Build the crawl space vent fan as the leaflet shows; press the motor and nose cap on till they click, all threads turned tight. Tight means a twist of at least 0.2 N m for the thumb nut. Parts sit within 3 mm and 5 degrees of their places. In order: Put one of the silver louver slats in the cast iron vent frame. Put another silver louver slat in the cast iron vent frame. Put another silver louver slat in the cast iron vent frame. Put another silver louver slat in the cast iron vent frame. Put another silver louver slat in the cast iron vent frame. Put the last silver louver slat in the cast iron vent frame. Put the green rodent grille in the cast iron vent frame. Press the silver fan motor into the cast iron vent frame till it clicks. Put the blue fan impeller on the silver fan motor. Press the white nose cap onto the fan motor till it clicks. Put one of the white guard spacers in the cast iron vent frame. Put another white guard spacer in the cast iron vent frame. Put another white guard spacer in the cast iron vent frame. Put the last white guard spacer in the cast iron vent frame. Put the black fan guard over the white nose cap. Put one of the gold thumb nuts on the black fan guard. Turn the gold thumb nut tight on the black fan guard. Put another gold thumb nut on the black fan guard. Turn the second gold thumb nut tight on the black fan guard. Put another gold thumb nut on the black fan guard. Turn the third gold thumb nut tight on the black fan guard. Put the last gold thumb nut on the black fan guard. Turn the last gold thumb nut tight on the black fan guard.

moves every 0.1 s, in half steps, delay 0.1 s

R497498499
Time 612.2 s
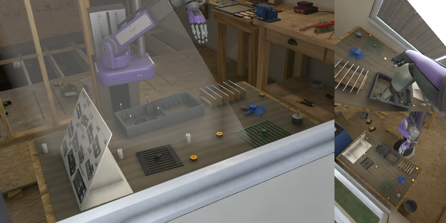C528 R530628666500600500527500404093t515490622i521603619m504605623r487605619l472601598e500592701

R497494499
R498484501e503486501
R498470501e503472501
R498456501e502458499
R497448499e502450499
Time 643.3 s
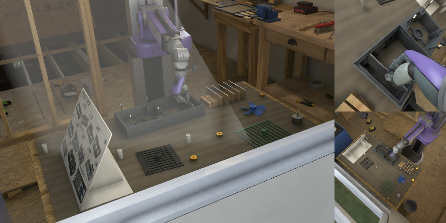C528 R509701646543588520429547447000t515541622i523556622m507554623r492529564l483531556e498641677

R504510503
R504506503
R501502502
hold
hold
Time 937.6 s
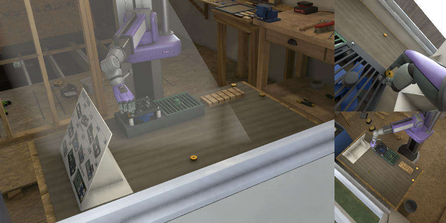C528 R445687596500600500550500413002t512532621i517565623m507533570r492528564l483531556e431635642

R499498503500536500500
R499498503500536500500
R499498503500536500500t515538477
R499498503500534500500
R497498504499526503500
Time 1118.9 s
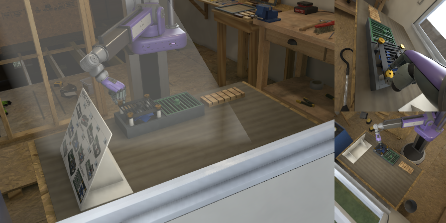C528 R430687626501600500597499476001t509533621i517565623m507532570r492528564l483531556e410635652

R496498497501512502500
R498500501500500500500t518537477
hold
hold
Rt519537477i508458480
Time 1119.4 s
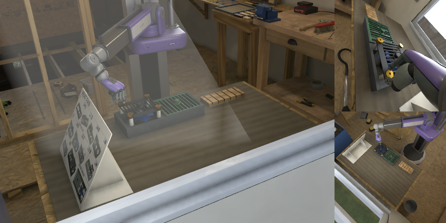C528 R430687626501600500596499473001t510533621i517565623m507532570r492528564l483531556e410635653

hold
Rt519537478
R498498501t510519492i502479494r500500499l500500501
Rt499500500i500501500r500499500l499500500
Rr499500500l501500500
Rt500499500i500501500r500501500l501500500
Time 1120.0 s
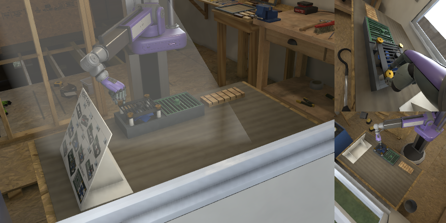C528 R430687626501600500596499473003t509532621i517567623m507532570r492528564l482531556e411635653

Rr500501500l501500500
Rt501498500i500500499
Rt502494500i500504500m500500502r500500501l500500502
Rt504492500i499505500m500502508r500500503l500501505
Rt504494501i498506500m500501511r500499506l500500506
Rt503496501m500502511r499502509l500501509
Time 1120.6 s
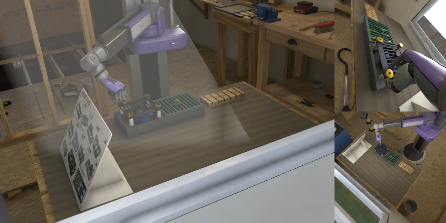C528 R430687626501600500596499472010t511527621i517572623m507532572r492529566l483531558e410635653

Rt502498501m499503509l500500505
R501494502t501497500m499503506l500500506
R500478500498502501500t501494500i500504500m500501503r500501503l500500505
R498458496498504501500t501493500i500505500m500501502r500501503
R497432495496516502500i500504500
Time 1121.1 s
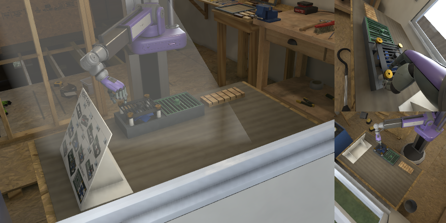C528 R430685625500600500596500471020t514521622i515577623m506536585r491531576l482531567e411633653

R497404493496532502500l500501502
R499392498497546499500
R502388504499552498500
R503398510502550499500
R505412511502544499500
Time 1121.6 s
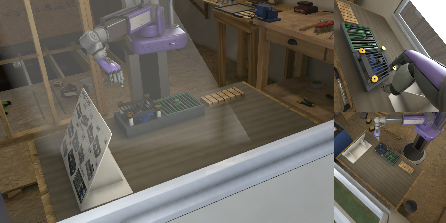C528 R429660624500600498582499443028t515515622i515580623m506536586r491532578l482532570e413613661

R503434507502534499500
R502452504502524499500
R498472501500514500500
hold
R501498502
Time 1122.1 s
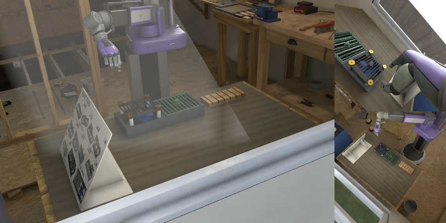C528 R430644626500600500563500422028t515515622i515580623m506536586r491532578l482532570e418599668

hold
hold
hold
hold
hold
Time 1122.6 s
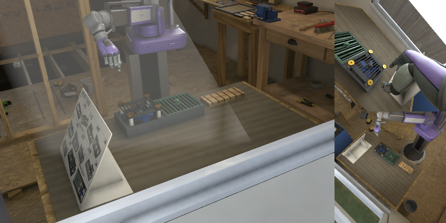C528 R430644626500600500563500422028t515515622i515580623m506536586r491532578l482532570e418599668

hold
hold
hold
hold
hold
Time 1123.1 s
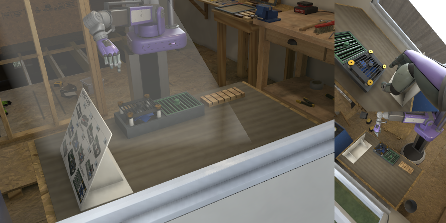C528 R430644626500600500563500422028t515515622i515580623m506536586r491532578l482532570e418599668

done
